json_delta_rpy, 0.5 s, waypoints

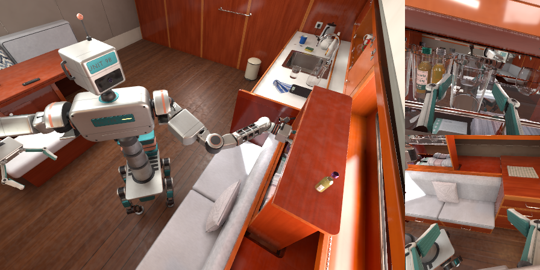R 385 -273 139, 43 65 -63, 88 -46 13, 144. L 454 1031 65, 71 70 0, 70 -71 0, 95. Camera 914 286 842, -63 17 -76, 23 97 3

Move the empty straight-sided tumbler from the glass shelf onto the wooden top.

{"right": {"position": {"x": 0.0, "y": -0.2, "z": -0.1}}, "left": {"position": {"x": 8.7, "y": -0.3, "z": 0.1}, "rotation": {"roll": 0.0, "pitch": 0.0, "yaw": 0.3}}}
